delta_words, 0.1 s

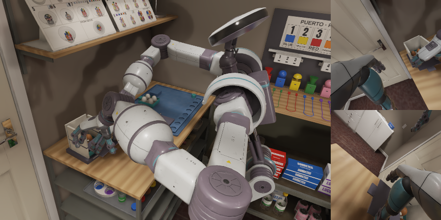R -265 818 1015, -23 97 12, -51 -1 -86, 114, tips 22 -6 153, 30 126 154, 6 132 154. L -240 627 760, -1 100 0, 96 1 -29, 119, tips 22 14 152, 30 -130 154, 6 -130 154. Base. Camera 931, 3 51 86, 100 -5 0

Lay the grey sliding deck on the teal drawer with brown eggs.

R right 18 up 1 near 12 tipaway 2 ccw 2 tipleft 1 close 7t500504500i500492500m500500500 L up 1
